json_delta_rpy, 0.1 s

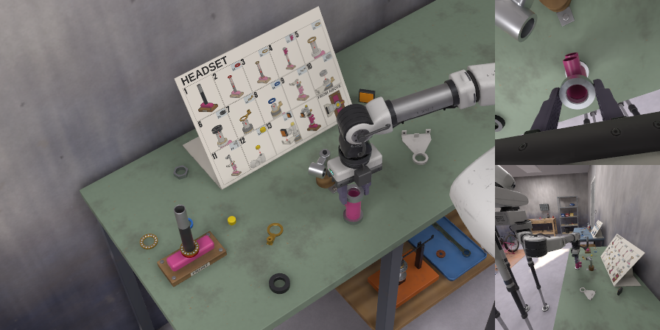R 628 29 90, 0 -1 -100, -16 -99 1, 45. Base. Camera -180 723 1398, 59 -31 -75, -56 -83 -9

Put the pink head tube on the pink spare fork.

{"arm": {"position": {"x": 2.9, "y": 7.1, "z": 16.0}, "grip": 0.32}}
